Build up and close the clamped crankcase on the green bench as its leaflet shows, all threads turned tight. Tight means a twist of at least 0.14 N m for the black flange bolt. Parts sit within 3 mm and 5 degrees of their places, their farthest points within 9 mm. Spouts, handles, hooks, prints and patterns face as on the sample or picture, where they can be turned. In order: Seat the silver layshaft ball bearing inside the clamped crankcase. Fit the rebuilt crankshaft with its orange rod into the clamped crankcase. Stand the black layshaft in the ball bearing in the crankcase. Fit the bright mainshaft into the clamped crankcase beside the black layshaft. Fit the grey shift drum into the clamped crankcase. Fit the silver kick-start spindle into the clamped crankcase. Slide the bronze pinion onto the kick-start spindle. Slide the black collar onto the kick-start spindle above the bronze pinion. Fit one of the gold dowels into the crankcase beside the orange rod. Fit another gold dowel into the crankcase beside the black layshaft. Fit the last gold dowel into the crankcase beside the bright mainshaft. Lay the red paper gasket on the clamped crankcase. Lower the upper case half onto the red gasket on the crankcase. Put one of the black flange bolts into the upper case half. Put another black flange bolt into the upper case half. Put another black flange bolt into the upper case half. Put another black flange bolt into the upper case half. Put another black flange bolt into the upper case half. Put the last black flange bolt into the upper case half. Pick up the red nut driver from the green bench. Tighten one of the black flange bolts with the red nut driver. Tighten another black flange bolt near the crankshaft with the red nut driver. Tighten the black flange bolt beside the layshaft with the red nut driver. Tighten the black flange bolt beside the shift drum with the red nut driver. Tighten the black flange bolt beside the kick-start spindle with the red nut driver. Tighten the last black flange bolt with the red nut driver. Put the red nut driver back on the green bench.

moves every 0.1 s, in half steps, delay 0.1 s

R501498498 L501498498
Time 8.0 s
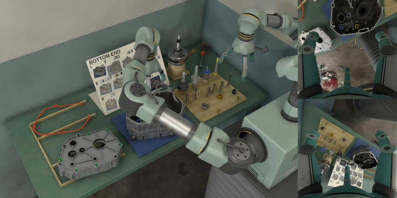C545 R597736542500600500417500444142t500418647i571541647m429541647e661699559 L497740515500600500583500556142t500582647i571459647m429459647e488691445

R501494498 L501494498
R501482496e497486501 L501482498e502486507
R501464496e497468501 L503464497e502468505
R501444496e498448499 L503444497e502450505
R503430497e498436499 L503430497e504438506
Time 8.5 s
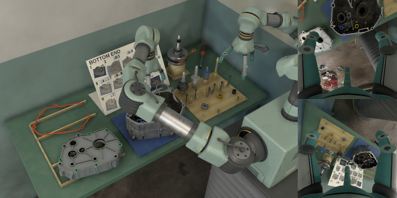C545 R597734542500600499417500444142t500418647i571541647m429541647e661697559 L497738515500600499583500556142t500582647i571459647m429459647e488689446

R503428499e498434499 L501428496e504436506
R501430498e496436499 L501430498e504436508
R501438498e496440501 L501436498e502442507
R501438498e497440501 L501438498e502442507
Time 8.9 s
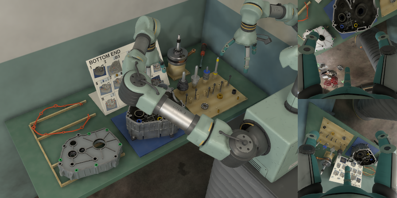C545 R597723542500600499417500444142t500418647i571541647m429541647e661687558 L497728515500600500583500556142t500582647i571459647m429459647e488679445

R501436498e497440501 L501436498e502440507
R501436498e497440501 L501436496e502440505
R501444496e497446501 L501444496e500446506
R501460496e499460504 L503460497e498460506
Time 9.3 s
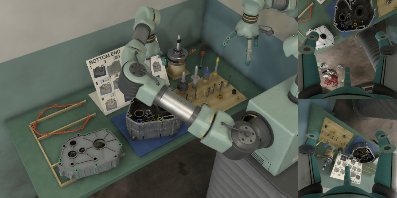C545 R597712542500600499417500444142t500418647i571541647m429541647e661675558 L497717515500600500583500556142t500582647i571459647m429459647e488667445

hold
hold
hold
hold
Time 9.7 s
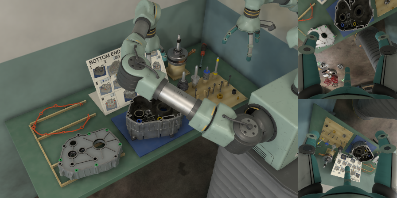C545 R597709542500600500417500444142t500418647i571541647m429541647e661672559 L497713515500600500583500556142t500582647i571459647m429459647e487664446

hold
hold
hold
B502501502
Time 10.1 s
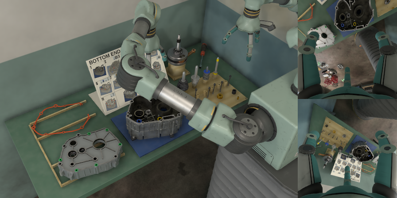C545 R597709542500600499417500444142t500418647i571541647m429541647e661672559 L497713515500600500583500556142t500582647i571459647m429459647e487664445

B508504507
B517509514
B526515522
L487504502 B534520529
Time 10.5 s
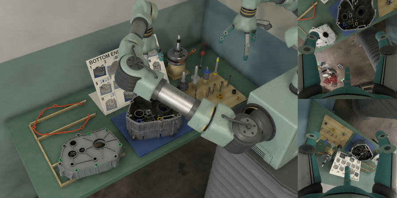C545 R591708543499600500419499442142t500418647i571541647m429541647e656672561 L492712514500600500581501558142t500582647i571459647m429459647e484664445

B540523535
B545526539
B546527541
B546527540
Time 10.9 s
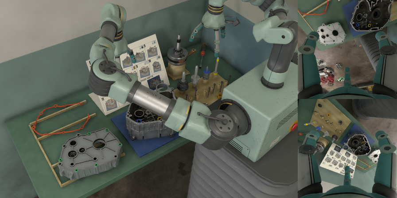C545 R554709550501600499426500432142t500418647i571541647m429541647e616672575 L460714508500600499574500568142t500582647i571459647m429459647e461664438

B543525538
B540523535
B534519530
B526515523
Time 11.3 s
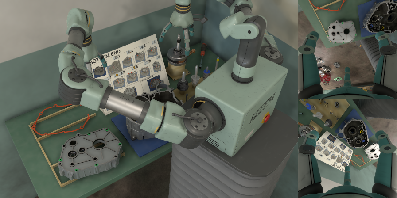C545 R528709550501600500433500426142t500418647i571541647m429541647e591672581 L437713500500600500567500574142t500582647i571459647m429459647e447664431

B517510515
hold
hold
hold
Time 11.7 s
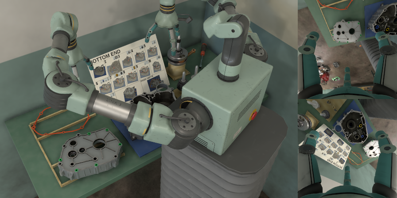C545 R517709550501600500436500424142t500418647i571541647m429541647e576672584 L429713496501600500564500577142t500582647i571459647m429459647e439664427

hold
hold
hold
hold
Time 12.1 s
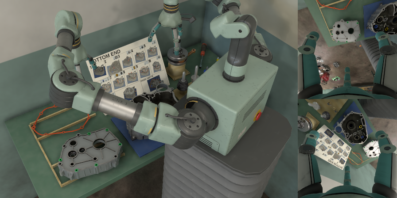C545 R519709550500600499436500424142t500418647i571541647m429541647e576672584 L430713497500600500564500577142t500582647i571459647m429459647e439664428

hold
hold
hold
hold
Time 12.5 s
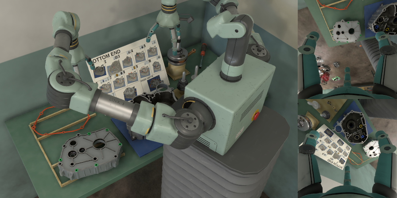C545 R518709550500600500436500423142t500418647i571541647m429541647e575672584 L429713497500600500564500577142t500582647i571459647m429459647e439664427

hold
hold
hold
hold
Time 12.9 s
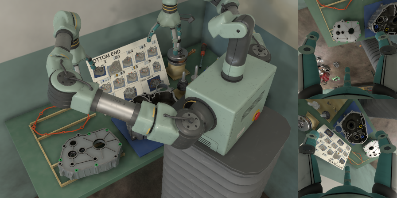C545 R518709550500600500436500424142t500418647i571541647m429541647e576672584 L429713497500600500564500577142t500582647i571459647m429459647e439664427

hold
hold
hold
hold
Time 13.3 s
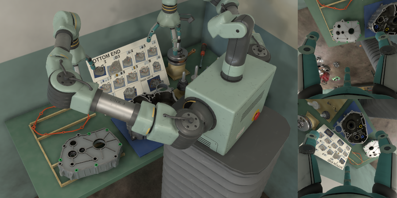C545 R518709550500600500436500424142t500418647i571541647m429541647e576672584 L430713497500600500564500577142t500582647i571459647m429459647e439664427

hold
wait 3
R509506505t500502501i497498501m503498501 L507498486
R515516512t500509503i488493504m512493504 L513502471
R523532523t500505501i495497502m505497502 L521514442
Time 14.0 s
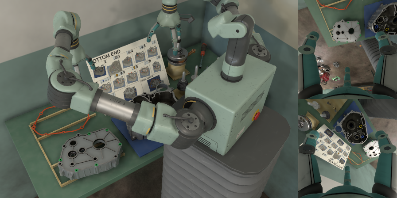C545 R518709550500600500436500424142t500419647i569540647m431540647e577673584 L430713496500600500564500577142t500582647i571459647m429459647e439664426

R531542531t500516504i479488505m521488505 L528526417
R535552534t500498498i503502497m497502497 L534540402
R537558533t500498497i505503496m496503496 L535548398
R538562529502500501500t500496497i508505496m492505496 L530542413
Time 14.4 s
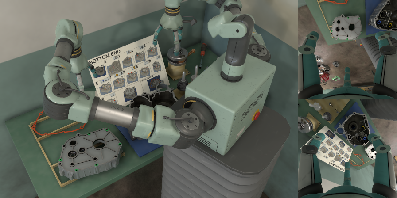C545 R522715555500600499436500424116t500430650i556532651m444532651e582676586 L433717486500600500564500577142t500582647i571459647m429459647e437667416

R540564525t500504500i497498500m503498500 L521532435
R538566524t500524502i471483502m528483502 L514518462
R539566523t500506499i498499499m502498499 L509508482500500500500
R539568521i503502497m497502497
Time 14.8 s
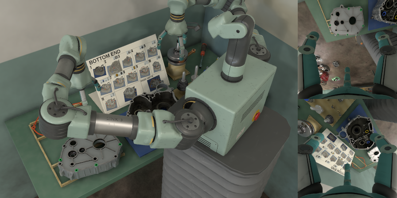C545 R528725559500600500435500424114t500434648i555532649m445532649e590683587 L437723475500600500564500577142t500582647i571459647m429459647e437671405

R540566519t500500499i500500499m501500499
R540566519t500497499i502501498m498501498
R541566517t500504500i494496500m507496500
R541568517t500518500i478487498m522487498
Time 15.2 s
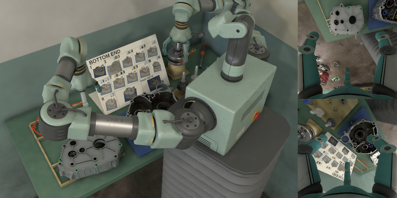C545 R533736563500600500435500424106t500437647i552530648m448530648e598690588 L437723474500600500564500577142t500582647i571459647m429459647e437672404

R539568514t500505500i498499500m501499500
R539568514t500506500i495497500m504498500
R538568512t500496499i508505499m491505499
R539568510m496503499
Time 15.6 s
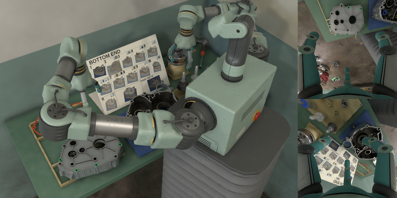C545 R539747565500600500436500424089t500445647i544526647m455526647e606696587 L437723474500600500564500577142t500582647i571459647m429459647e437672404

R540568508t500501500i502501500m498501500
R540566506t500502500
R540566506t500504500i497498500m503498500
R539568504t500510499i488493499m512493499
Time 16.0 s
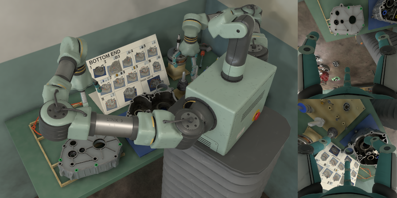C545 R545758567500600500435500424093t500446647i547527647m453527647e613700586 L437723474500600500564500577142t500582647i571459647m429459647e437672404

R540568502t500502500i498499500m502499500
R540568500t500507499i492496499m508496499
R539568497t500514498i484491497m516491497
R540568495t500503500i495497500m505497500
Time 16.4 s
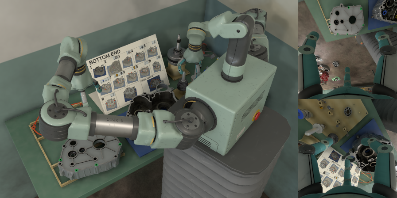C545 R551769568500600500436500424079t500452646i541524647m459524647e620704584 L437723474500600500564500577142t500582647i571459647m429459647e437672404

R541568494t500510499i488493498m512493498
R539568491t500496501i506504501m494503501
R539568491t500500501i504502501m496502501
R538568488
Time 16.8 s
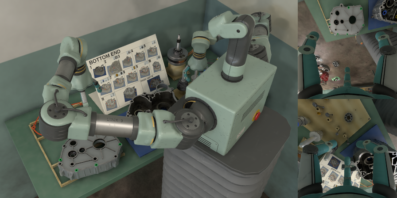C545 R557780568500600500435500424055t500462645i529517645m470517645e625708582 L437723474500600500564500577142t500582647i571459647m429459647e437672404

R540570489t500503501i499499501m501500501
R541570487t500507499i490494498m510494498
R541572487t500503500i497499500m503499500
R539574486t500507498i492496498m508495498
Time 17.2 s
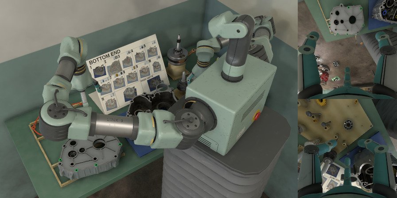C545 R563791566500600500436500424058t500463647i532518646m468519646e629711580 L437723474500600500564500577142t500582647i571459647m429459647e437672404

R539578486t500516496i483490494m517490494e509518493
R539582486t500502500i498498500m503498500
R534584489t500510498i488493496m512493496 L501498498
R527572491t500493503i509505504m491505504
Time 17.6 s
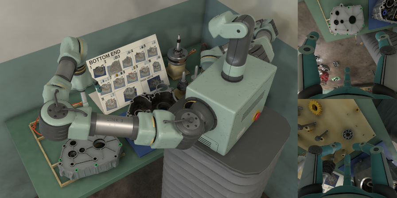C545 R570805565500600500435500424034t500472645i521512644m480512644e631715578 L437723474500600500564500577142t500582647i571459647m429459647e437672404

R515554493
R510532497
R503516497
R501506498t500499500m498501500
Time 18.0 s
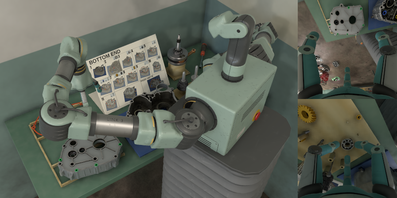C545 R573814564500600500435500424047t500468647i527516647m473516647e631718577 L437723474500600500564500577142t500582647i571459647m429459647e437672404

hold
hold
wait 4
R501496496 L502496494
hold
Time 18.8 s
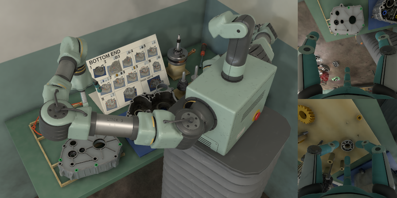C545 R572815564500600500435500424049t500467647i528516647m472516647e631718577 L437723474500600500564500577142t500582647i571459647m429459647e437672404

hold
R503496497
hold
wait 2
R501506498
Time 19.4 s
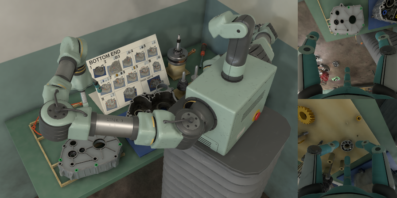C545 R573815563500600500435500424049t500467647i528516647m472516647e631718577 L437723474500600500564500577142t500582647i571459647m429459647e437672404

R503516499
R503522499
R503522499t500505500i496498500m504498500
R501516498i495497500
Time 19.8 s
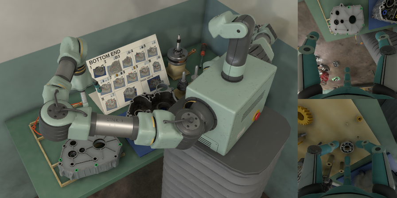C545 R573817563500600500435500424049t500467647i528516647m472516647e630719577 L437723474500600500564500577142t500582647i571459647m429459647e437672404

R501510498t500506500i495497500m504497500
R501504498t500506500i495497500m504497500
Rt500506500i495497500m504497500
Rt500501500i495497500m501500500
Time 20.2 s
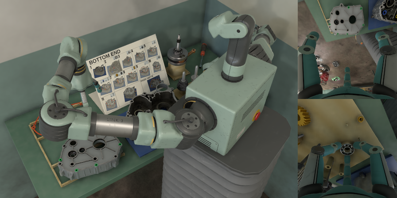C545 R573819564500600500435500424037t500475647i522513647m476514647e630720576 L437723474500600500564500577142t500582647i571459647m429459647e437672404

Rt500503498i496498498m504498498
Rt500508497i491495496m509495496
Rt500509497i490494495m511494496
R501496498
R501486498t500508497m510494496
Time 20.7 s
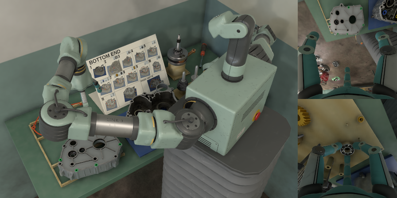C545 R573819564500600500435500424034t500476647i521512647m477513646e630720576 L437723474500600500564500577142t500582647i571459647m429459647e437672404

R499470497500498500500
R487442495500494500500
R471418492500486500500
R447402487500476500500
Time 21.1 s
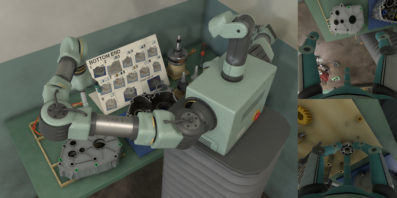C545 R572814563500600500437500423034t500476647i521512647m477513646e630718577 L437723474500600500564500577142t500582647i571459647m429459647e437672404

R426396482500466500500t500510496i488493494m512493495
R406398477500458500500t500511496i487492494m513492495e425488530 L501498498
R397404473500454500500m514492494e405490534
R389410470500452500500i487492494
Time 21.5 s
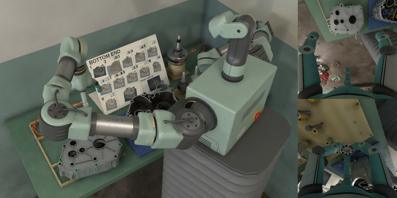C545 R563801561500600500449500414033t500476647i520512646m477513646e625716580 L437723474500600500564500577142t500582647i571459647m429459647e437672404

R386418469500450500500
R381426463500450500500
R376438459500450500500
R372454454500450500500
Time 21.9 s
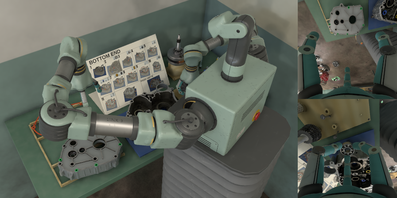C545 R542787556500600500476500403033t500476647i520512646m477513646e603714585 L437723474500600500564500577142t500582647i571459647m429459647e437672404

R370468448500448500500
R369484444500450500500
R370494442500450500500
R371504438500450500500
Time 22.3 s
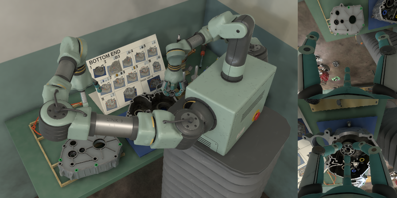C545 R522782548500600500504500400033t500476647i520512646m477513646e579714584 L437723474500600500564500577142t500582647i571459647m429459647e437672404

R372510436502450501500e354498457
R374518437501450503500
R376526436501452503500
R391542443499458502500
